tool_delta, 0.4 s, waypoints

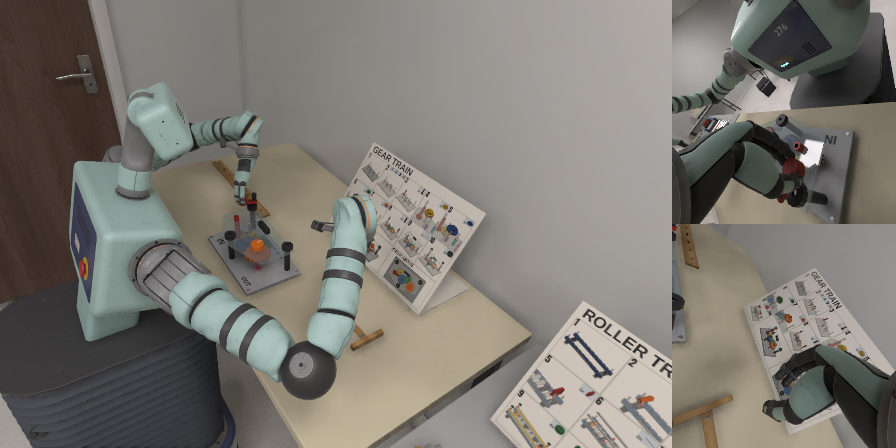R 97 640 759, 0 100 0, 43 0 90, 28, tips 13 19 105, 20 59 105, 5 60 105. L -219 680 1035, 0 100 0, -3 0 100, 18, tips 13 -23 104, 20 -53 106, 6 -54 105. Base. Camera 807, 4 59 81, 100 -7 0

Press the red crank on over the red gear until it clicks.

R500500500501500499501t500500499i499500500m500500500 L510460498500500528485t502478492i498511496m499509496
